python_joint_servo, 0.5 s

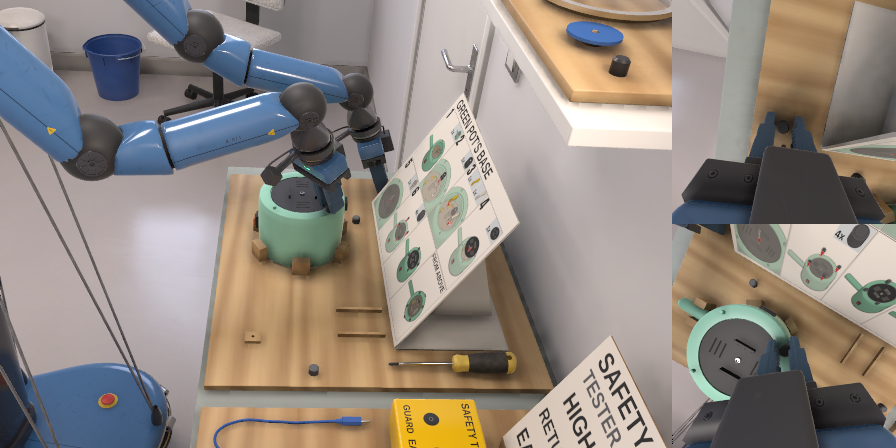R joints -24 30 74 9 -85 -26, 615 63 146, 23 27 -94, 77 -63 1, 17. L joints 11 37 42 0 -58 0, 696 330 30, 34 6 -94, 18 -98 0, 25. Torso joints 826. Base. Camera 710 -992 870, -6 81 -59, 99 13 7
right.servo_j([-0.426, 0.525, 1.290, 0.150, -1.488, -0.448])
right.gripper.move(0.017)
left.servo_j([0.184, 0.639, 0.728, -0.002, -1.014, 0.001])
left.gripper.move(0.025)
torso.move(0.826)
base.move(0.000, 0.000, 0.000)

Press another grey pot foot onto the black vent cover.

right.servo_j([-0.427, 0.525, 1.292, 0.148, -1.492, -0.446])
right.gripper.move(0.024)
left.servo_j([0.184, 0.639, 0.729, -0.001, -1.015, 0.001])
left.gripper.move(0.000)
